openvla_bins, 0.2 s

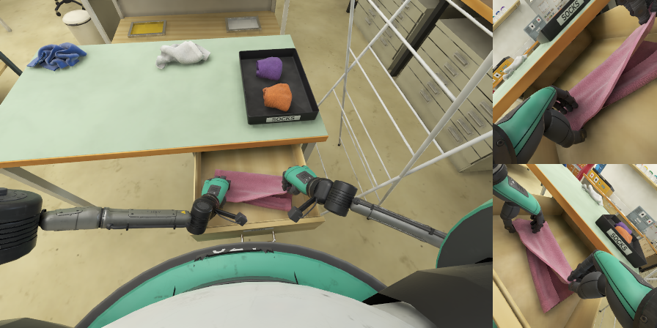R 133 80 661, -5 42 91, -48 -81 35, 0, tips 13 39 125, 22 52 126, 1 51 126, -13 47 122, -27 49 109. L -78 112 723, 2 37 93, -19 91 -36, 46, tips 15 -16 125, 21 -77 125, 4 -78 125, -13 -78 122, -28 -80 109. Base. Head -6 57. Camera 1368, 0 -50 -87

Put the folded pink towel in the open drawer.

128 128 128 128 128 128 0 128 128 128 128 128 128 128 128 128 128 128 128 128 128 128 128 122 125 115 126 129 121 128 128 128 128 128 129 128 128 128 128 128 128 128 128 128 128 128 128 128 128
